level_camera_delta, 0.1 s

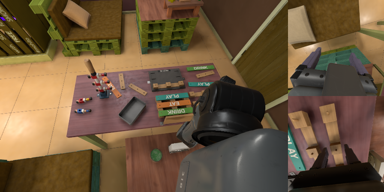R 452 794 412, 0 100 0, 15 0 -99, 52. L -506 718 -155, 0 100 0, 33 0 94, 94. Base. Head -71 60. Camera 828, 0 87 49, 100 0 0

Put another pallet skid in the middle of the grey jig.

R500511499500500500462 L500500500 B500500500
